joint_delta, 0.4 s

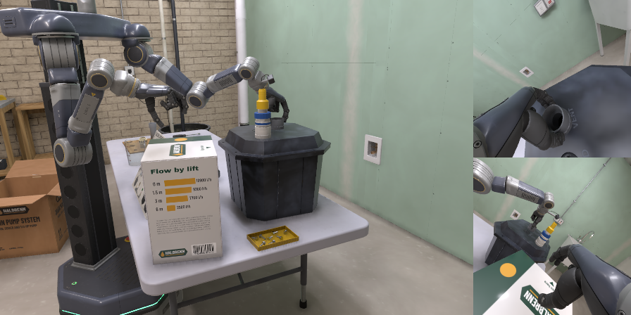R joints 44 14 -26 127 55 -91 -32, 421 -142 934, 30 29 -91, 66 63 42, 67, tips 15 6 125, 24 88 125, 7 87 125, -10 40 66, -21 39 59. L joints 18 56 -40 63 0 -92 62, 655 271 854, 0 0 -100, -65 -76 0, 53, tips 15 -12 125, 24 -81 125, 6 -81 125, -9 -40 66, -22 -39 60. Torso joints 511. Base. Camera 978 -1086 1107, -33 90 -28, 94 33 -4

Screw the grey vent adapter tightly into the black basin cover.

R500500500500500500501501t501499499i500500501m499500500r500500500l500500500 L550481480548560558376484t500495500i500502500m500501500r500500496l501500496 B500500500
